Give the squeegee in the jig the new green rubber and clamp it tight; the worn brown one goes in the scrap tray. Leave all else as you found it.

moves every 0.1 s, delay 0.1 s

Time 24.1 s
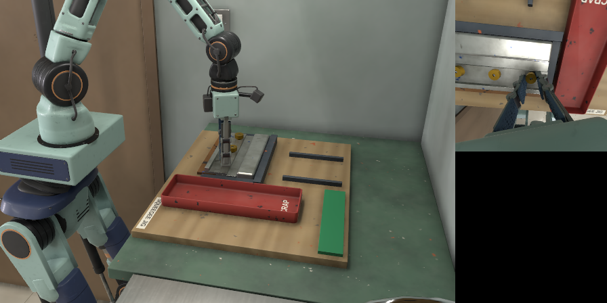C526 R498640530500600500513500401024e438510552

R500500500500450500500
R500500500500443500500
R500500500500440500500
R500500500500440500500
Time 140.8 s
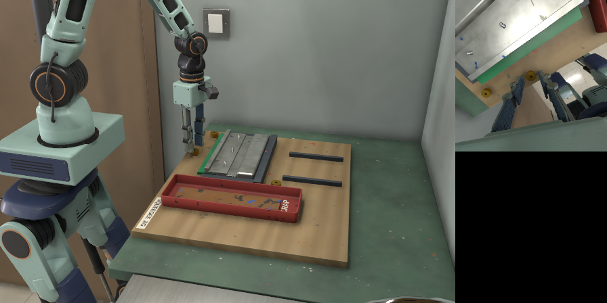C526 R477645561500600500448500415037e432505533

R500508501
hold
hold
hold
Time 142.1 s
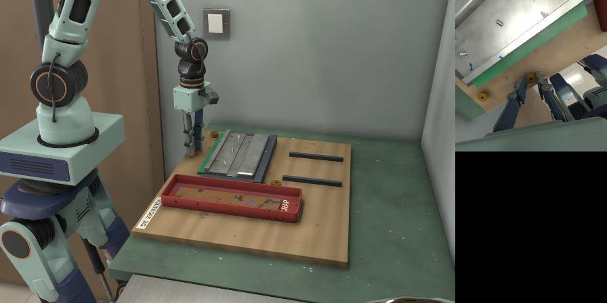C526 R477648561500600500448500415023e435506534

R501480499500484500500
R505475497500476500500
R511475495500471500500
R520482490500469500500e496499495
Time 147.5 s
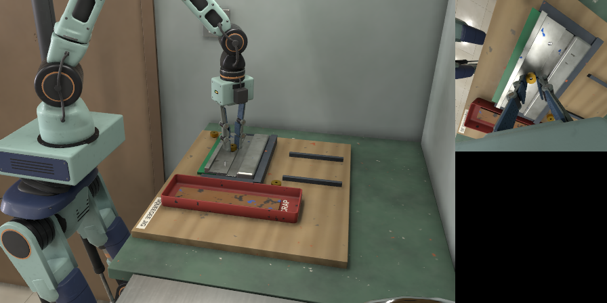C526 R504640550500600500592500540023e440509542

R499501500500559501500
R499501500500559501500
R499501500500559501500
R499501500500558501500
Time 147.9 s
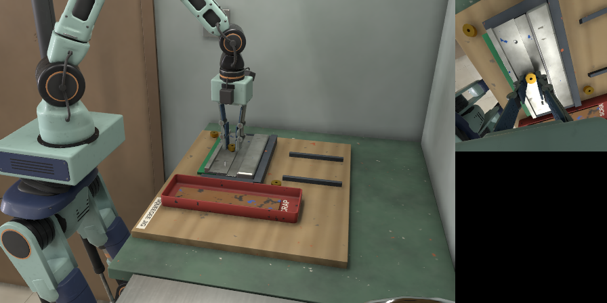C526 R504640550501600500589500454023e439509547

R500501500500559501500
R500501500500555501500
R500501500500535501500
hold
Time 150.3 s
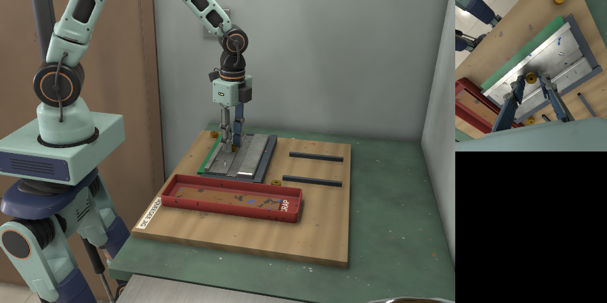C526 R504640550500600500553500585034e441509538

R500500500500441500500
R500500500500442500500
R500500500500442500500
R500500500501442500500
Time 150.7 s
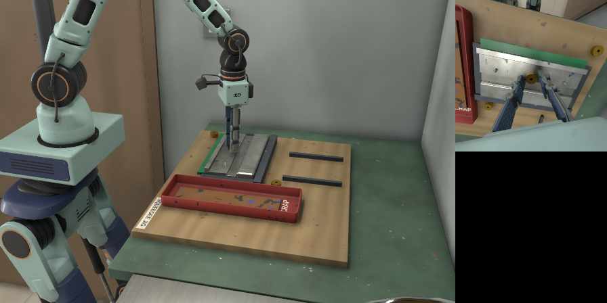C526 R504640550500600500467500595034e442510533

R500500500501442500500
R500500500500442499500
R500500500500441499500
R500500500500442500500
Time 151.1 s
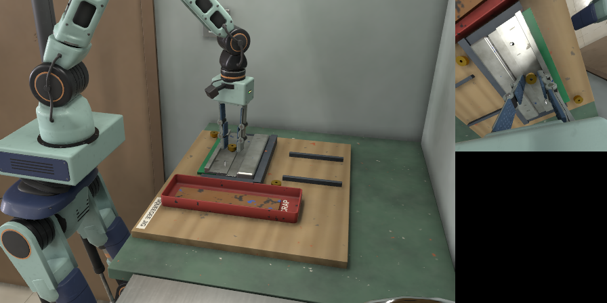C526 R504640550500600500406500534034e443510528

R500500500501442500500
R500500500501441500500
R500500500500441500500
R500500500500441499500
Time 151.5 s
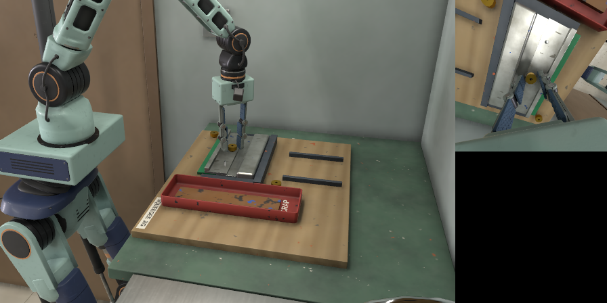C526 R504640550500600500413500450034e445512521

R500500500501442499500
R499500499500441500500
R500500500500441500500
R500500500501442500500
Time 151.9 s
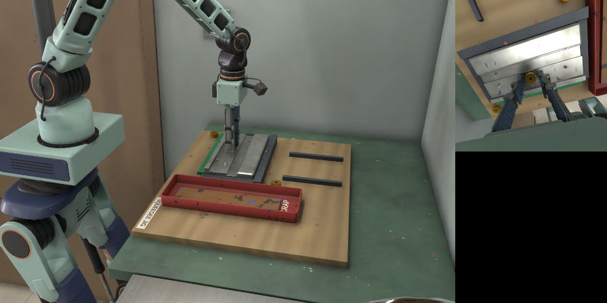C526 R504640550500600500485500401034e447515513

R500500500501454500500
R500500500500478500500
hold
hold
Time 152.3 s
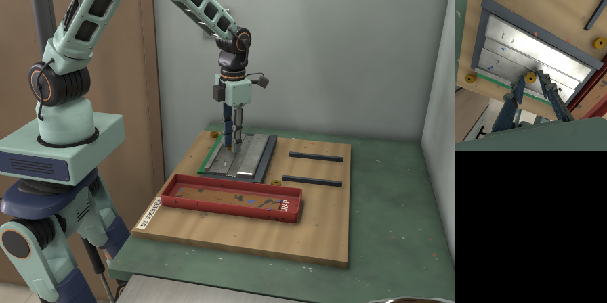C526 R504640550500600500546500411034e449518506

hold
R500500499500500500481
hold
R500500500
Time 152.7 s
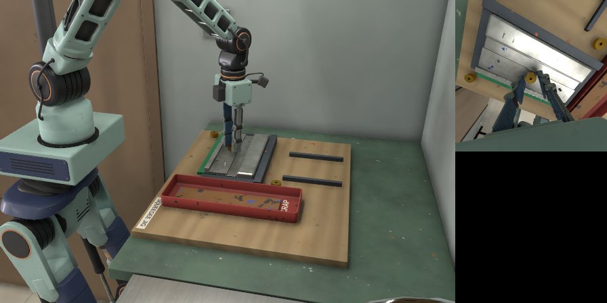C526 R504640550500600500546500411027e449518506

hold
hold
hold
R500500500500513500500
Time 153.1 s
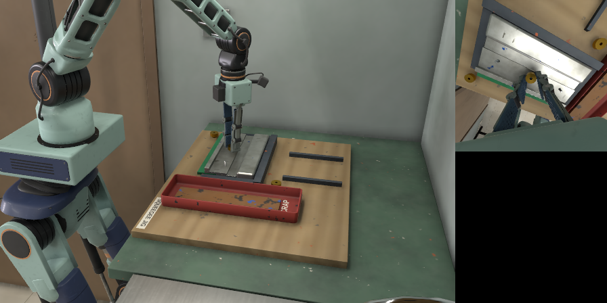C526 R504640550500600500546500411025e449518506

R500501500500537500500
R500501500500553500500
R500501500500558500500
R500501500499558501500
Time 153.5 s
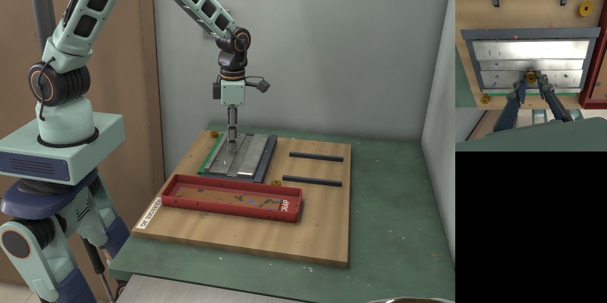C526 R504640550500600500490500400025e447515511

R500501500499559501500
R500502500500558500500
R500502500499559500500
R500502500499559501500
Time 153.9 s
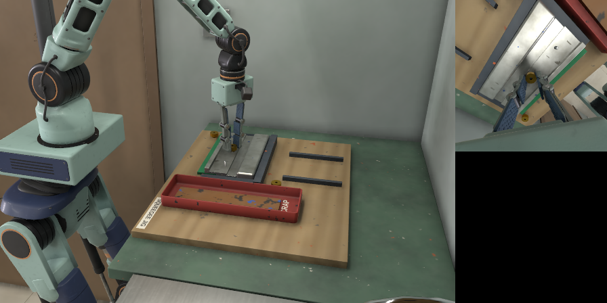C526 R504640550500600500417501444025e445512520

R500502500500559501500
R500502500500558501500
R500502500500558501500
R500502500500558501500
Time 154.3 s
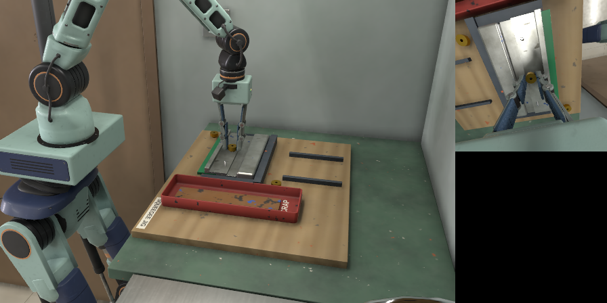C526 R504640551501600500404501529025e443510527

R500502500500559502500
R499502500500559502500
R499502500500558501500
R499502500500558501500
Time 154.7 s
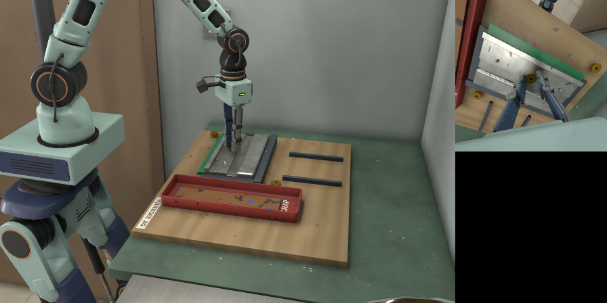C526 R504640550500600500462500593025e442510533

R499502500500559501500
R499502500500558501500
R499502500500558501500
R499502500500559501500
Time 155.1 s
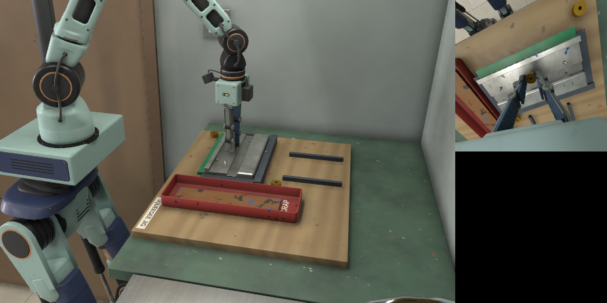C526 R504640550500600500548500588025e441509538

R499502500500558501500
R499502501500558500500
R499502501500559500500
R499502501500558501500
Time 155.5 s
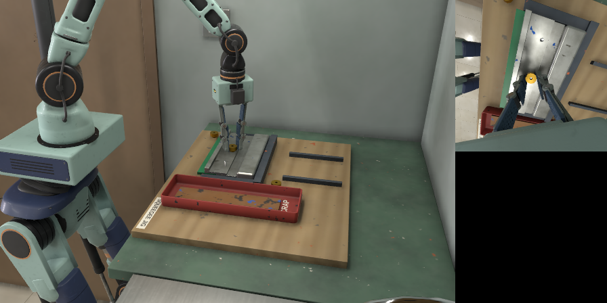C526 R504640550500600500598500519025e440509543

R499502501500559501500
R499502501500558501500
R499502501500558501500
R499502501500558501500
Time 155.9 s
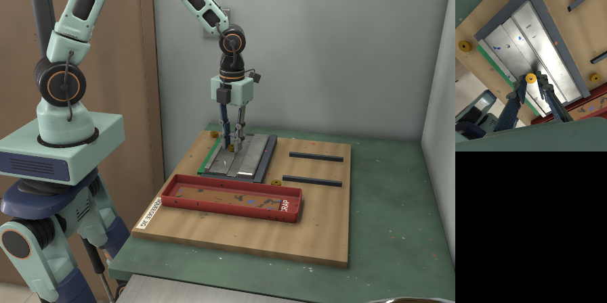C526 R503640550500600500577500436025e439510549

R500502501500559501500
R500502501500546501500
R500502501500521500500
hold
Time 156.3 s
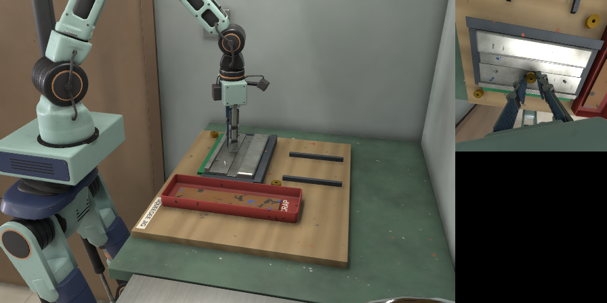C526 R503640550500600500514500401025e439511554

hold
R500502500500500500510
R500502500500500500509
hold
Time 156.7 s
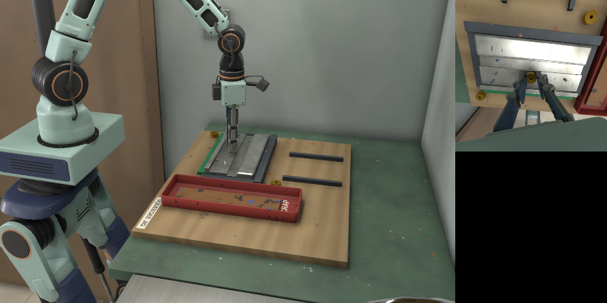C526 R503640550500600500512500401027e438511555

hold
R499500501500495500500
R500500500500475500500
R500500500500453500500
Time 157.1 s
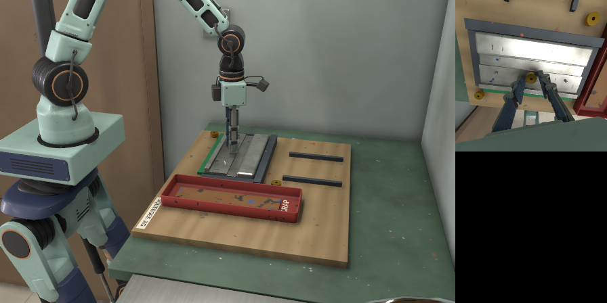C526 R503640551500600500520500402034e438511555

R500500499500443500500
R500499500500442500500
R500499500500441500500
R500500500500441500500
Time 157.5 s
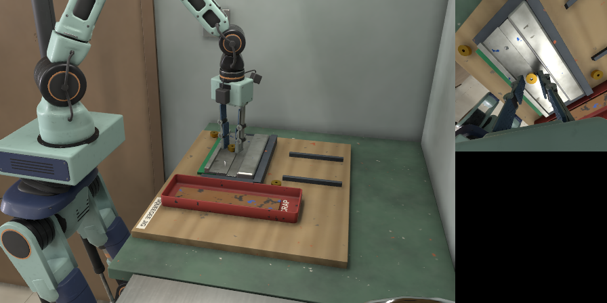C526 R503640551500600500586500449034e439510549

R500501500500441500500
R501500500500441500500
R500500500500442500500
R500500500500442500500
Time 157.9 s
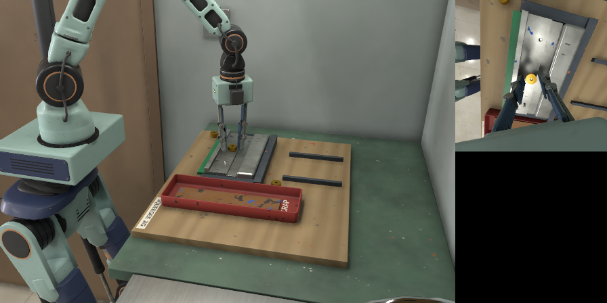C526 R504640551500600500594500535034e440510544

R500500500500441500500
R500500500500441500500
R500500500501441500500
R500500500501442500500
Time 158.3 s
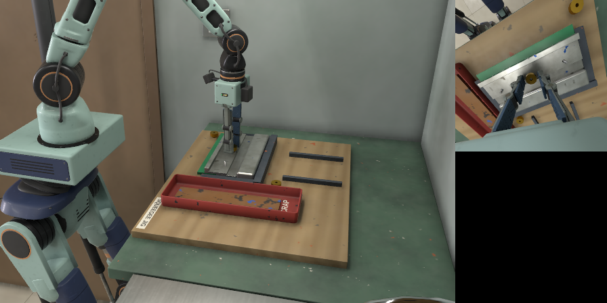C526 R504640550500600500532500595034e441509539

R500500499500442500500
R500500500500442500500
R500500500500441500500
R500500500500441499500
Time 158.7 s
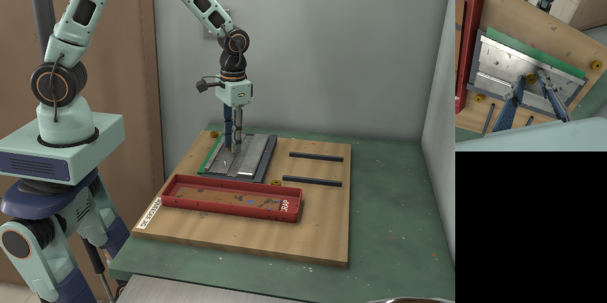C526 R504640550500600500447500585034e443510533

R500500500501442499500
R500500500500442500500
R500500500500442500500
R500500501500441500500
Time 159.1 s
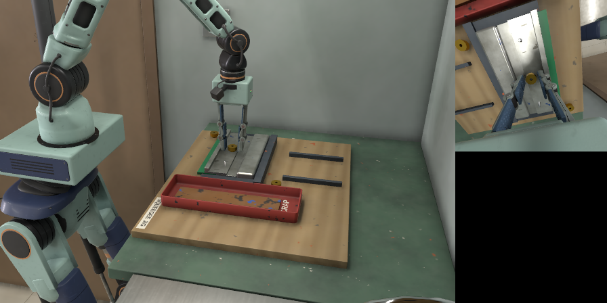C526 R504640550500600500401500514034e444511527

R500500500500441500500
R500500500501442500500
R500500500501441500500
R500500500500442499500
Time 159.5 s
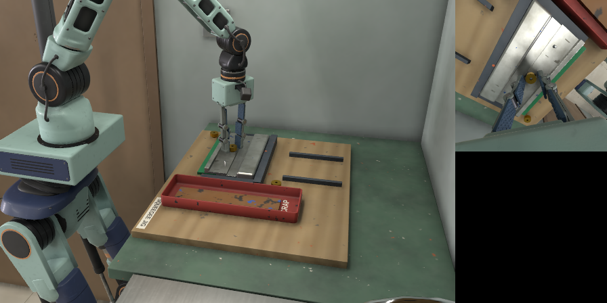C526 R504640550499600500427500432034e445512521

R500500500500442499500
R499500500501442500500
R500500500501442500500
R500500500500446500500
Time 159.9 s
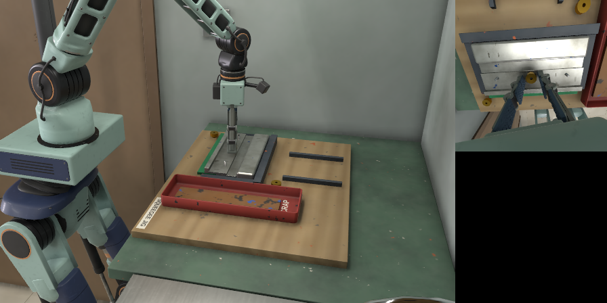C526 R504640550500600500506500400034e447515513

R500500500500465500500e505509484
hold
hold
hold
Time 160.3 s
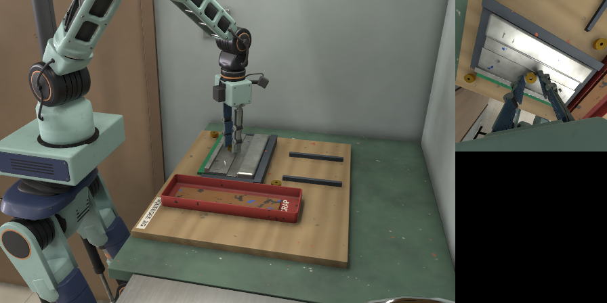C526 R504640550500600500546500411034e449518506

R500500500500500500481
R500500500
hold
hold
hold
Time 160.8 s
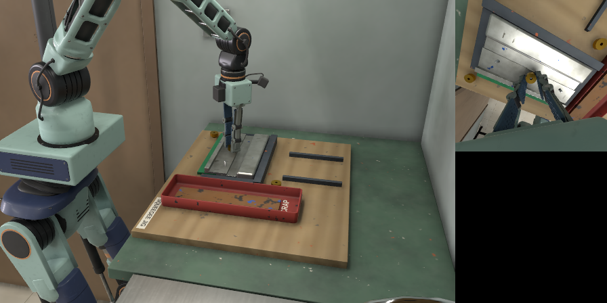C526 R504640550500600500546500411024e449518506

hold
R500500500500504500500
R500501500500525500500
R500501501500547500500
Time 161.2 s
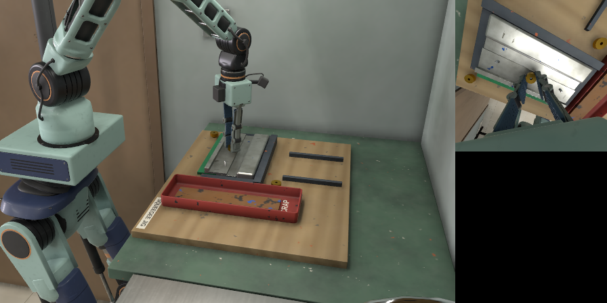C526 R504640550500600500544500410023e449518506

R500501500500556500500
R500501500500559500500
R500501500499558501500
R500501500499559501500
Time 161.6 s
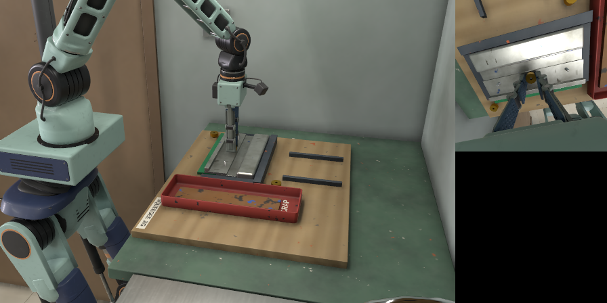C526 R504640550500600500469500405023e446514514

R500502500500559501500
R500502500499559500500
R500502500499559501500
R500502500500559501500
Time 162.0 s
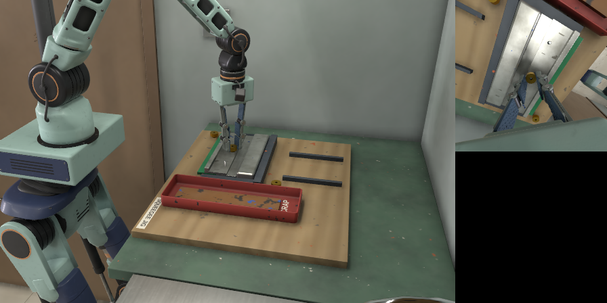C526 R504640550500600500407500464023e445512522

R500502499500559501500
R500502499500558501500
R500502499500558501500
R500502499500558501500
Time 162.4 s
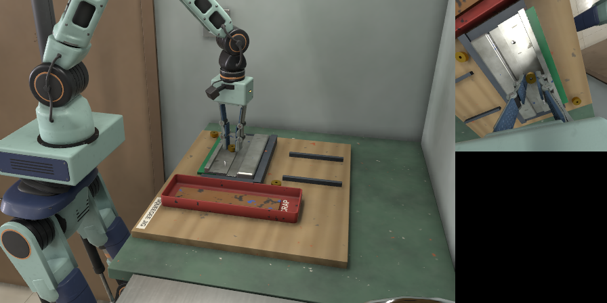C526 R504640550501600500413500550023e443510529

R499502499500559501500
R499502499500558501500
R499502499500558502500
R499502499500559502500
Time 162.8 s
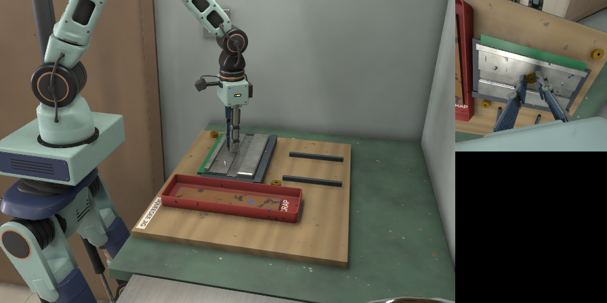C526 R504640550501600500483500599023e442509535

R499502500500559501500
R499502500500558501500
R499502500500557501500
R499502500500558501500
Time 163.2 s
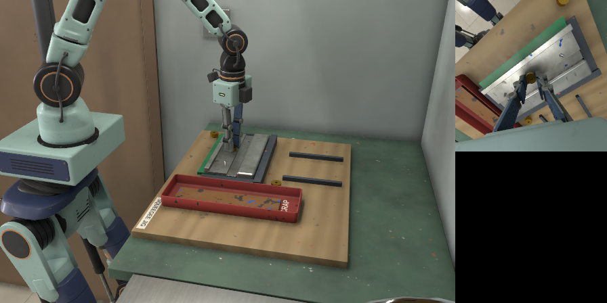C526 R504640550500600500566500575023e441509540

R499502500500559501500
R499502500500558501500
R499502500500558501500
R499502500500558501500
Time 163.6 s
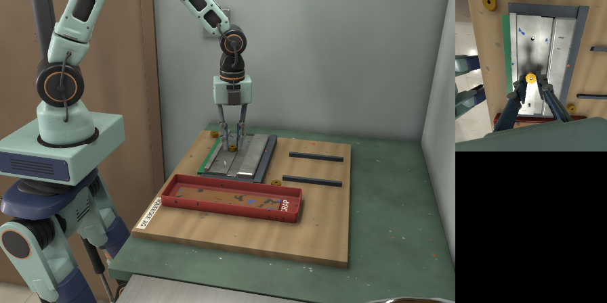C526 R504640550500600500600500497023e440510545

R499502500500558501500
R499502500500558501500
R499502500500558501500
R500502500500554501500
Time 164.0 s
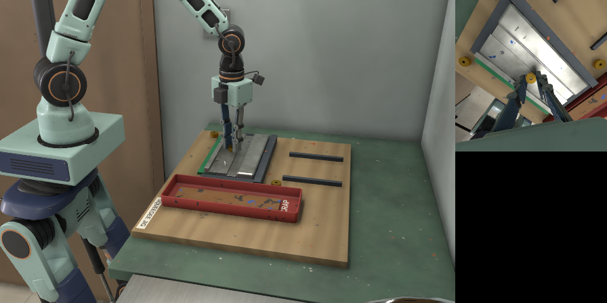C526 R503640550501600500561500420023e439510551

R500502500500534501500
R500502500500512501500
hold
hold
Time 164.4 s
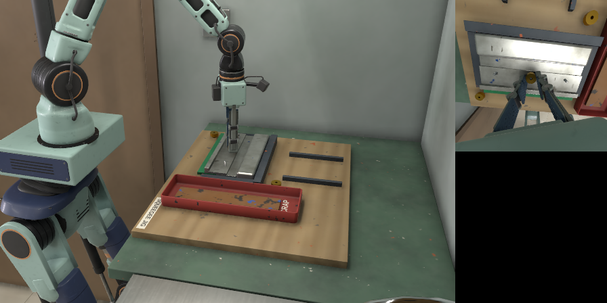C526 R503640550501600500512500401023e438511555

R500502499500499501511
hold
R500501500500499500500
hold
